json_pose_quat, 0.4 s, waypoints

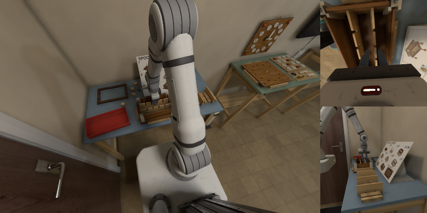R 480 43 78, 0 -1 -100, 100 0 0, 26. Base. Camera -7 132 738, 54 -15 -83, -26 -97 0
{"arm": {"position": [0.480, 0.043, 0.078], "rotation": [0.002, 0.705, 0.709, -0.004], "gripper": 0.026}, "base": [0.000, 0.000, 0.000]}

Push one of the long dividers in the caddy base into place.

{"arm": {"position": [0.480, 0.043, 0.064], "rotation": [0.003, 0.705, 0.709, -0.003]}}
